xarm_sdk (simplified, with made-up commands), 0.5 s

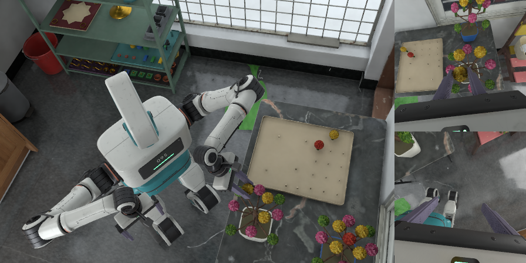R 300 -199 329, 0 0 -100, 0 -100 0, 128. L 457 155 344, 41 30 -86, 58 -81 0, 40. Base. Camera 865 -186 1671, -47 23 -85, 63 76 -14
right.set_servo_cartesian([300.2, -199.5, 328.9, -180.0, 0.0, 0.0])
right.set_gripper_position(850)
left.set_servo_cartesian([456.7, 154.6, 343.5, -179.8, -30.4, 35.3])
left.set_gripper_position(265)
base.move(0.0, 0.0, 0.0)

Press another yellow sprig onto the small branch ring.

right.set_servo_cartesian([300.2, -199.3, 328.7, -179.9, 0.0, 0.0])
left.set_servo_cartesian([456.4, 151.6, 326.7, -180.0, -30.1, 35.3])
left.set_gripper_position(199)
base.move(-0.2, 0.0, 0.0)
